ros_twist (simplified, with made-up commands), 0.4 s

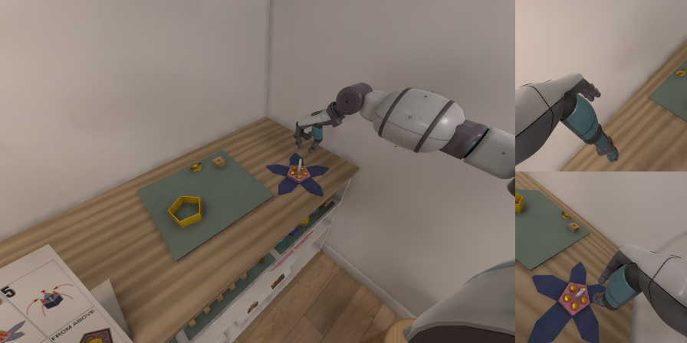R 719 -478 951, -1 0 -100, 90 44 0, 11, tips 21 36 154, 24 80 155, 9 55 93. L 712 369 1194, -1 -1 -100, -100 0 1, 119, tips 22 14 152, 30 -130 154, 6 -130 154. Base. Head -24 44. Camera 182 -34 1464, 66 -29 -69, -41 -91 0

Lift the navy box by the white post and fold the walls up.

right_twist: {linear: {x: 0.079, y: 0.154, z: 0.000}, angular: {x: 0.00, y: 0.01, z: 0.18}}
right_gripper: {position: 0.012}
right_thumb: {thumb_x: 0.000, thumb_y: 0.000, thumb_z: 0.000}
right_index: {index_x: 0.000, index_y: 0.000, index_z: 0.000}
right_middle: {middle_x: 0.000, middle_y: 0.000, middle_z: 0.000}
left_twist: {linear: {x: 0.000, y: 0.000, z: 0.000}, angular: {x: 0.00, y: 0.00, z: 0.00}}
left_gripper: {position: 0.119}
left_thumb: {thumb_x: 0.000, thumb_y: 0.000, thumb_z: 0.000}
left_index: {index_x: 0.000, index_y: 0.000, index_z: 0.000}
left_middle: {middle_x: 0.000, middle_y: 0.000, middle_z: 0.000}
cmd_vel: {linear: {x: 0.003, y: -0.015}, angular: {z: -0.191}}
head: {pan: 0.00, tilt: 0.00}
